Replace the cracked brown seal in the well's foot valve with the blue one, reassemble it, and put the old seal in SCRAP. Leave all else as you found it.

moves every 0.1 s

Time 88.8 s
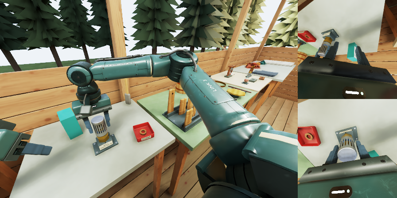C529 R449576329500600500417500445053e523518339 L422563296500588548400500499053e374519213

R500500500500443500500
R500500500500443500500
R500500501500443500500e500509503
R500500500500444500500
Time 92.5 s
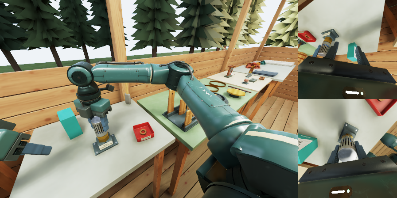C529 R449576329500600501592500462045e523527342 L423563296500588548400500499053e374519213

R500500500499557500500
R500500500499557500500
R500500500499556500500e500492498
R500500500499556500500
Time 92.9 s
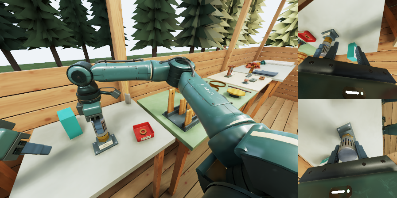C529 R449576329500600501533501406045e523523341 L422563296500588548400500499053e374519213

R500500500499557500500
R500500500499556500500e500493498
R500500500499556500500
R500500500500556500500
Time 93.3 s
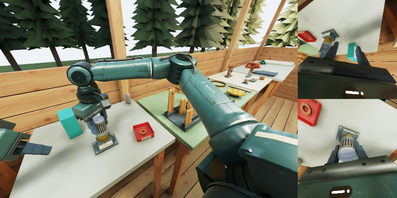C529 R449576329500600501453500412045e523520340 L423563296500588548400500499053e374519213

R500500500500557500500e500491497
R500501500499557500500
R500501500499557500500e500489496
R500501500500557500500
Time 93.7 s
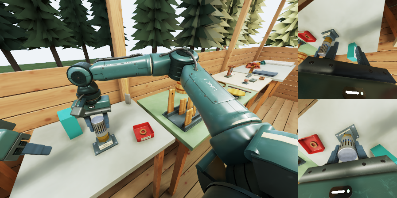C529 R449576329500600501403500476045e523516339 L422563296500588548400500499053e374519213

R500501499500557500500
R500501499500557500500e499491496
R500501499499556500500
R500501499499556500500e499489494
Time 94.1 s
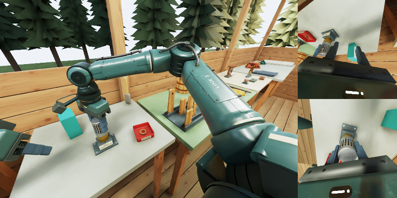C529 R449576329500600501417499556045e523512337 L422563296500588548400500499053e374519213

R500501499499556499500
R500501499499552499510
R500501499499534499508
R500500500500513500500
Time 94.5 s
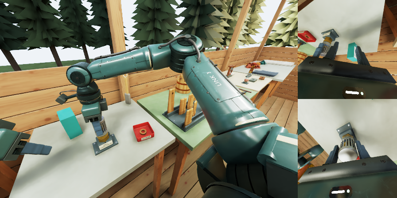C529 R449576329500600500464500593053e523508335 L422563296500588548400500499053e374519213

R500499500500502500500
R500500500500496500500
R500500500500476500500e500503502
R500500501500455500500
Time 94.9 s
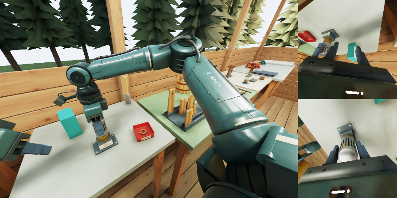C529 R449576329500600500452500588053e523509335 L422563296500588548400500499053e374519212

R500500501500446500500
R500500500499444500500e501511505
R500500500500443500500
R500500500500444501500
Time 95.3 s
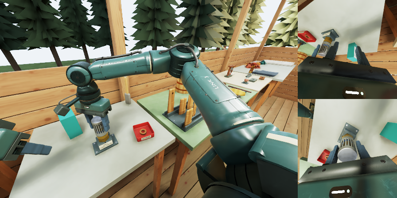C529 R449576329500600500401500514053e523513337 L423563296500588548400500499053e374519213

R500500500500444501500e501508504
R500500501500443500500
R500500500500443500500
R500500500500444500500e500508503
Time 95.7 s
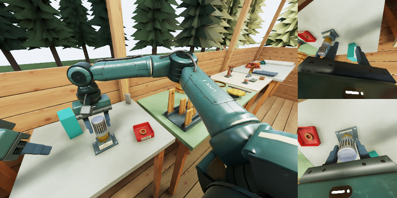C529 R449576329500600500423500436053e523518339 L423563296500588548400500499053e374519212

R500500500500444500500
R500499500500444500500
R500500501500443500500e500509503
R500500500500444500500
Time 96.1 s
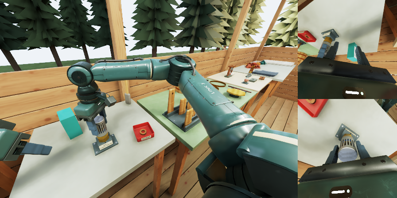C529 R449576329500600500495500400053e523522340 L422563296500588548400500499053e374519212

R500500500500444500500e498505501
R500500500500443500500
R500500500500443500500
R500500500500443500500e501507502
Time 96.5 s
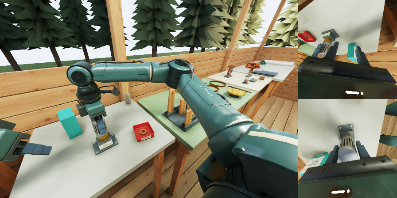C529 R449576329500600500571500430053e523525341 L422563296500588548400500499053e374519212

R500500500500444501500
R500500500500444500500e500504501
R500501500500443500500
R499500500500443500500
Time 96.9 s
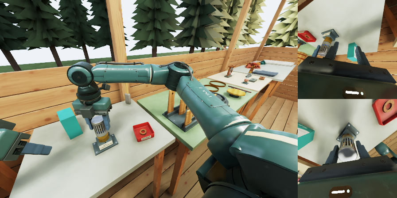C529 R449576329500600500600500506053e523527342 L422563296500588548400500499053e374519213

R500500500500444500500e500505501
R500500500500444500500
R500500500500443501500e501504501
R500500500500443500500
